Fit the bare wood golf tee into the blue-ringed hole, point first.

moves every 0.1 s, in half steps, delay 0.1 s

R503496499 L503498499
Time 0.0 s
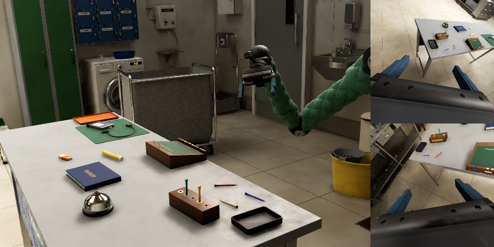C516 R562581606481559422408518536110e633640711 L638560466414551498495495600110e775585397

R499498488504498504500
R495502470512496508497
R487506446520494514500
R480508425527492518495
R477508412530488520500
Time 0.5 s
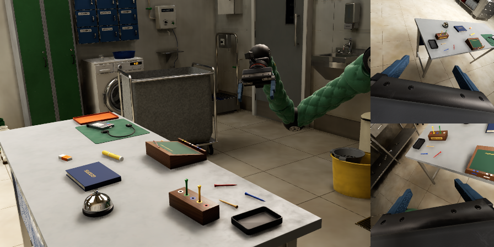C516 R560583598479565427406508534102e627634713 L638560465414551498495495600110e775585397

R477510408532488521493
R482510421527488518500
R486506444521492513500
R489504454515492510500
R492502458513492509500e445384499
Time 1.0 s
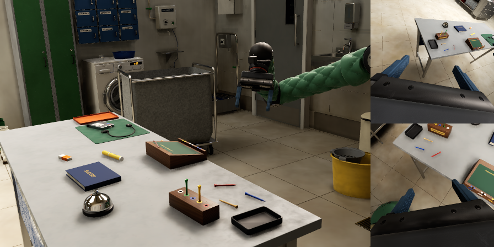C516 R554586578475578442404487525095e604603716 L638560465414551498495495600110e774585397

R493504461514494507492e447378498
R493502470512496506500e457428483
R492502476509496505500e464492464
R495502475509496505500e464534451
R495502475509496505500e465556440
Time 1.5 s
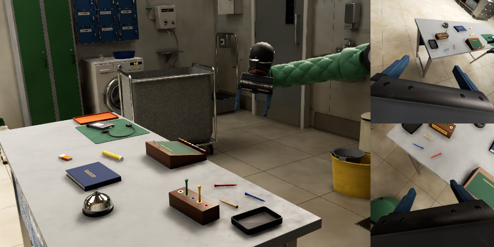C516 R551588569474583450404480518087e592582714 L638560465414551498495495600110e775585397

R496502473509494505500e467566432
R496502473509494505500e470566431
R494504468511494505491e467568418
R491508451517492506500e456572392
R486512435522488509500e446558376
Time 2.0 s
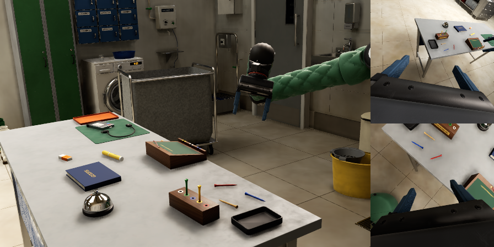C516 R549590562473586457404475510079e585596699 L638560465414551498495495600110e775585397

R481514423527486509490
R480516416529484510500
R480520407533482510489
R480522407534482508500
R479522409532482507490
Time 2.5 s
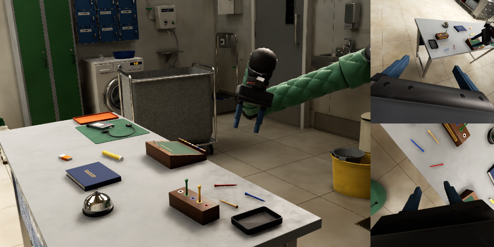C516 R542595540471593476406468489057e570604667 L638560465414551498495495600110e774585397

R477524412533482506500
R479528413534480504491e470476382
R480530411535480502500e465440397
R478532415533480501494e462410407
R478532424533480501500e467404410
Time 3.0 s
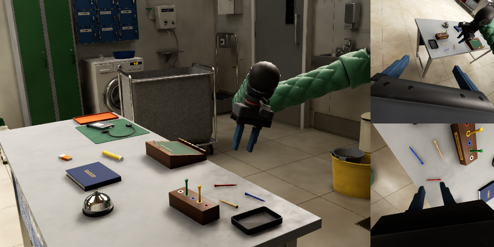C516 R536603517470596501411473464032e561597636 L638560465414551498495495600110e775585397

R478536428532480498500e474406409 L503496504
R479540431531480496500e482406403
R479542440531482496500e490414401
R482544451530484495500e498428407
R487542464523486494497e503446423
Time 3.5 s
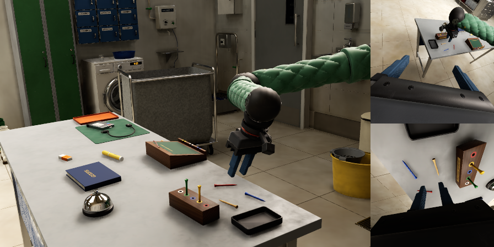C516 R530614498471592525419490443032e554573614 L638560465414551498495495600110e775585397

R489540477518488496497e506464436
R493538487513492497497e506474449
R494532495505496498500e505486464
R496522500e504500479
R498510504e503504490
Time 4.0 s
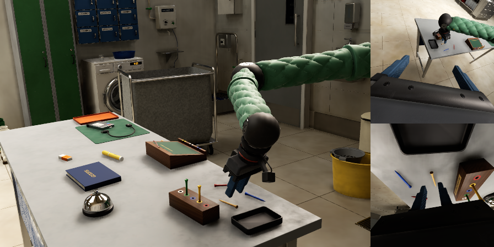C516 R527624493472590534423500436029e554562601 L638560465414551498495495600110e774585397

R500506504
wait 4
R501496503
hold
R502494505
R502494505
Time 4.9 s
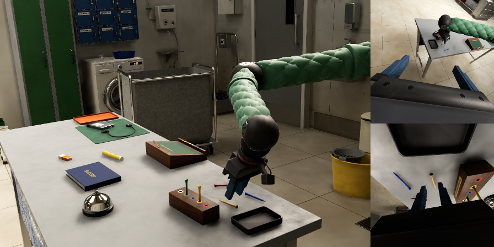C516 R527625494472590534423500436029e554561601 L638560465414551498495495600110e775585397

hold
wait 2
R498500504
R496504504
R495508506500500500493
R496508504
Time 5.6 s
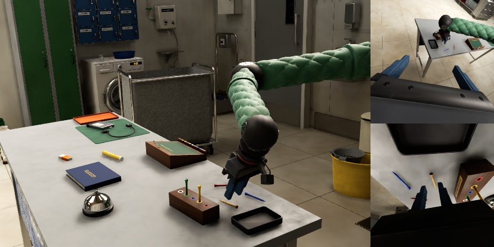C516 R527626494472590534423500436029e554562601 L638560465414551498495495600110e775585397

R494508504500498500500
R496506503
R496508504
R496508503
R498508504
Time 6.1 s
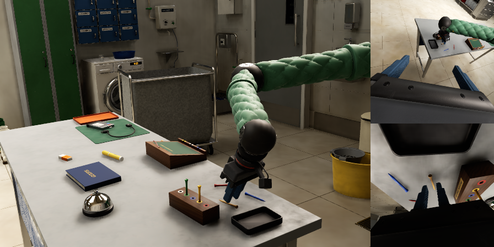C516 R525629495472590534424500436022e554563602 L638560465414551498495495600110e775585397

R499508502
R498508504
R500508504
R501508503
R501510503
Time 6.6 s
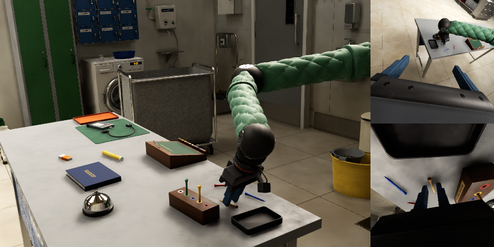C516 R525631495472590534424500436022e554564601 L638560465414551498495495600110e775585397

R501510503
R501510503
R501498503
hold
hold
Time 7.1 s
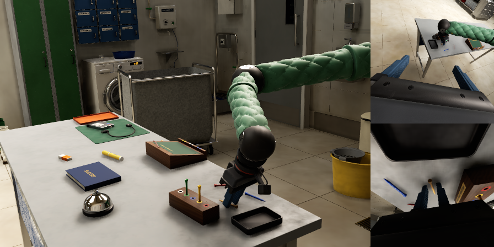C516 R525632495471590534424500435022e555565601 L638560465414551498495495600110e775585397

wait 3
R500498504500500500478
hold
hold
R501498503
hold
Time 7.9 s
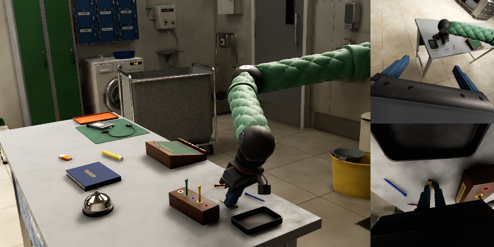C516 R525632495471590534424500435005e555564601 L638560465414551498495495600110e775585397

hold
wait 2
R501482503
R499468502496502503500
R498456504490508506500
R498456504485514512500
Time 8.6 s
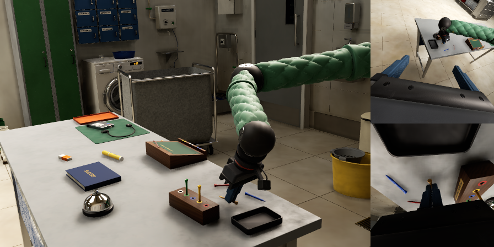C516 R525629495471590533423498436004e554563602 L638560465414551498495495600110e775585397

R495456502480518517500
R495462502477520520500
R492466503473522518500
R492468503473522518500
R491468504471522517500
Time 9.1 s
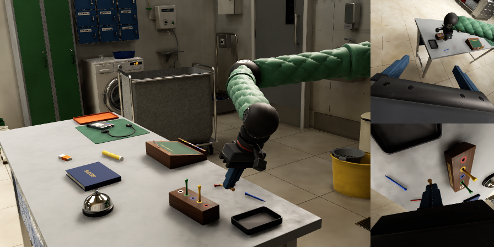C516 R523619495462590521415475454004e553561609 L638560465414551498495495600110e775585397

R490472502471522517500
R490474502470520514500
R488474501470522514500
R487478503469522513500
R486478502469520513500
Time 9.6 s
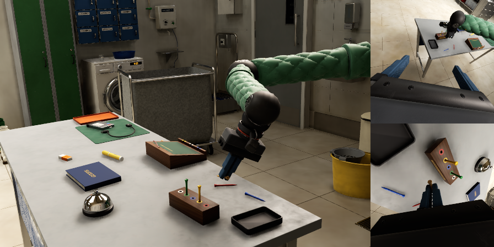C516 R521612495452587506414454480004e553561617 L638560465414551498495495600110e775585397

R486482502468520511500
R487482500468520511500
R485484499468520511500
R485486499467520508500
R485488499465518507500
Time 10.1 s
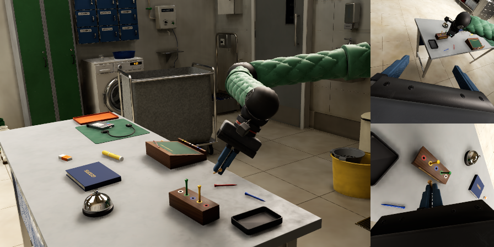C516 R517608494443582491418444511004e553564625 L638560465414551498495495600110e775585397

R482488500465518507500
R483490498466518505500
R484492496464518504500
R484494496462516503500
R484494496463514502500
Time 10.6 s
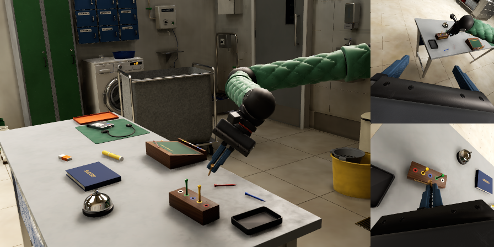C516 R512606493437574477425449542004e554570632 L638560465414551498495495600110e775585397

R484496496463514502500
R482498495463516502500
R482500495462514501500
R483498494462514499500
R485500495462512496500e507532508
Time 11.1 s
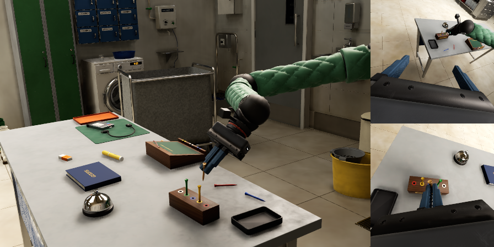C516 R507606492432563463432466565004e556578638 L638560465414551498495495600110e775585397

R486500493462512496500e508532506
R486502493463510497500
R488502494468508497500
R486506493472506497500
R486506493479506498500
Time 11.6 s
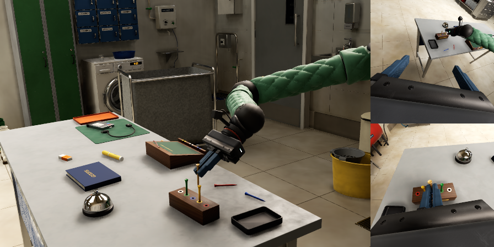C516 R503608490430552451439491578004e558585642 L638560465414551498495495600110e775585397

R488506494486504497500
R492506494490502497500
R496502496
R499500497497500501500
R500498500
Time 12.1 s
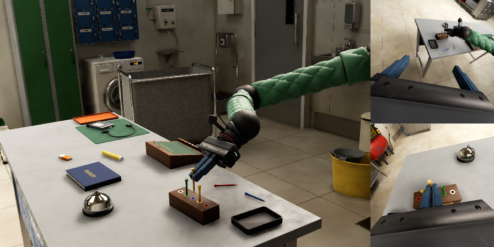C516 R500610488430548448440500580004e559590642 L638560465414551498495495600110e775585397

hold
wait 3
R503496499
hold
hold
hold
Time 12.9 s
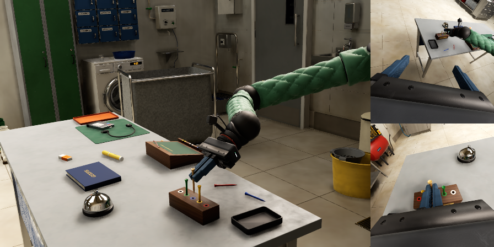C516 R500610488430548447440500580004e559590642 L638560465414551498495495600110e775585397

R500500500
R498502499502500501500
R497506496
R499506497
R500508500501500498500
R499506502
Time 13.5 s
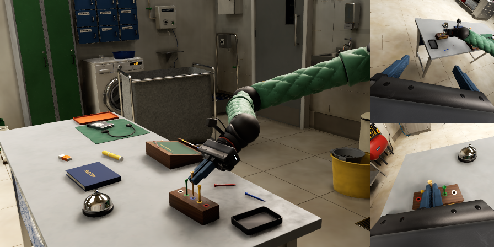C516 R500612487429548448440499580004e559591641 L638560465414551498495495600110e775585397

R499508502
R502510501
R502508501
R502506501e499502488
R501508503
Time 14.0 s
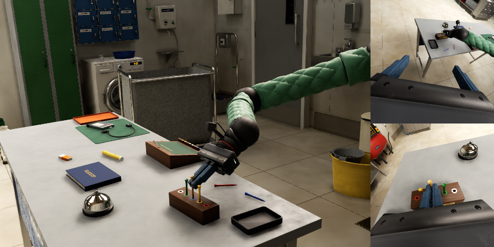C516 R500614487430549448440500580004e559592640 L638560465414551498495495600110e775585397

R501508503
R502510501
R502508501
R502508501
R502508501
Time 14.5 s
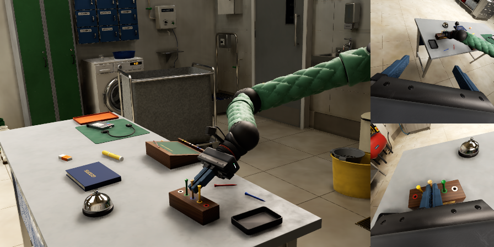C516 R499618487430549448440500580004e560593640 L638560465414551498495495600110e775585397

R502508501
R502508501
R501508503
R502496501
hold
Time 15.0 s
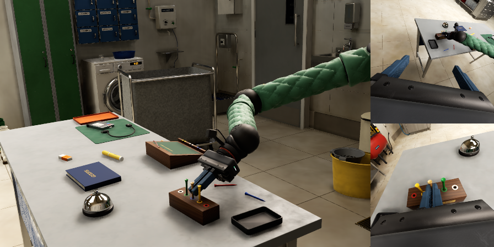C516 R500619487429548448440500580004e560594640 L638560465414551498495495600110e775585397

hold
hold
hold
hold
R501498503500500500510
R501498503500500500509
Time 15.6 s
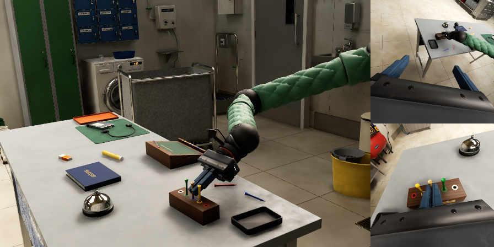C516 R500619487430549448440500580004e560594640 L638560465414551498495495600110e775585397

hold
hold
hold
R508492506
R518484513
R529472522
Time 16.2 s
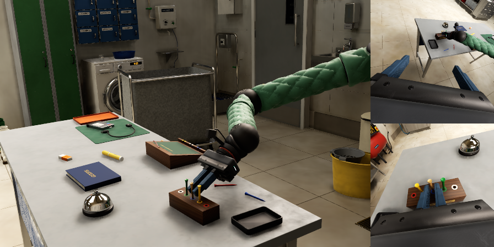C516 R500619487430549448440499580013e560594641 L638560465414551498495495600110e775585397

R540460531499500502524
R551442537
R555424541500500500530e497470532
R549420536e495466524
R536432527e495472513
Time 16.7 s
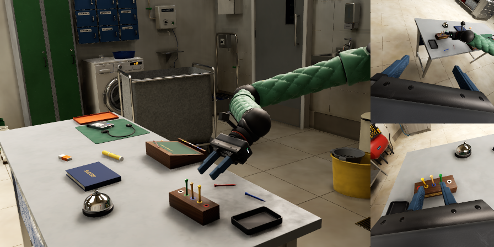C516 R511607495430548448440499580043e560590649 L638560465414551498495495600110e775585397

R520458514
hold
R502496501
hold
hold
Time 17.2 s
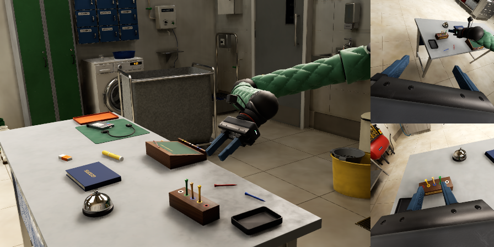C516 R515598499430549448440499580043e560585653 L638560465414551498495495600110e775585397

hold
hold
R502496501
hold
hold
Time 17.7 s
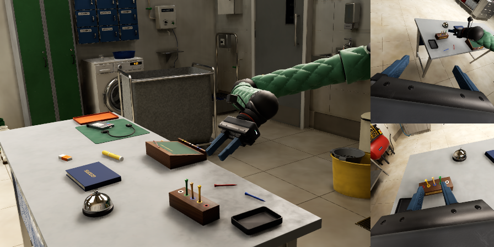C516 R515598499430548448440499580043e560585653 L638560465414551498495495600110e775585397

hold
hold
hold
hold
hold
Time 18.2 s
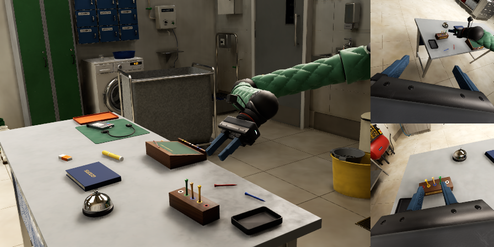C516 R515598499430548448440499580043e560585653 L638560465414551498495495600110e775585397

done
